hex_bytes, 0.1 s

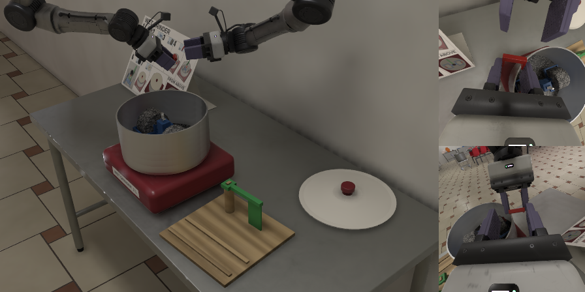R -120 632 1505, -99 10 -9, -9 1 100, 50. L -185 668 1505, 68 73 8, 14 -2 -99, 36. Base. Camera 987, -2 55 84, 100 4 0

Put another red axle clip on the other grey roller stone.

80080080080080080078A81080C8057E780B849FEC800800800
